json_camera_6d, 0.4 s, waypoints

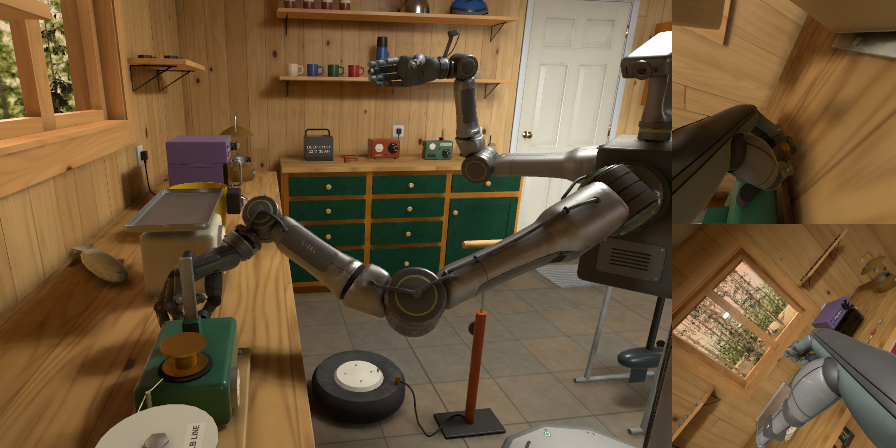R 159 -452 1283, -64 32 -70, -76 -19 62, 114, tips 18 -13 147, 25 124 148, 5 125 149, -15 125 145, -33 123 122. L -270 193 820, -6 97 -25, 98 11 18, 9, tips 21 -48 145, 33 -71 152, 4 -78 150, -12 -47 127, -21 -39 86. Camera 1330, 1 -96 -28
{"right": {"position": [0.159, -0.452, 1.283], "rotation": [-0.064, -0.930, -0.362, -0.764, -0.187, 0.617], "gripper": 0.114, "thumb": [0.018, -0.013, 0.147], "index": [0.025, 0.124, 0.148], "middle": [0.005, 0.125, 0.149], "ring": [-0.015, 0.125, 0.145], "little": [-0.033, 0.123, 0.122]}, "left": {"position": [-0.270, 0.193, 0.820], "rotation": [-0.205, 0.236, 0.950, 0.977, 0.111, 0.184], "gripper": 0.009, "thumb": [0.021, -0.048, 0.145], "index": [0.033, -0.071, 0.152], "middle": [0.004, -0.078, 0.150], "ring": [-0.012, -0.047, 0.127], "little": [-0.021, -0.039, 0.086]}}

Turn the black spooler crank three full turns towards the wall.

{"right": {"position": [0.165, -0.455, 1.283], "rotation": [-0.059, -0.930, -0.362, -0.764, -0.191, 0.616], "gripper": 0.114, "thumb": [0.018, -0.013, 0.147], "index": [0.025, 0.124, 0.148], "middle": [0.005, 0.125, 0.149], "ring": [-0.015, 0.125, 0.145], "little": [-0.033, 0.123, 0.122]}, "left": {"position": [-0.199, 0.181, 0.827], "rotation": [-0.217, 0.231, 0.948, 0.973, 0.135, 0.190], "gripper": 0.028, "thumb": [0.011, -0.017, 0.149], "index": [0.028, -0.060, 0.149], "middle": [0.004, -0.071, 0.148], "ring": [-0.012, -0.045, 0.126], "little": [-0.021, -0.039, 0.086]}}
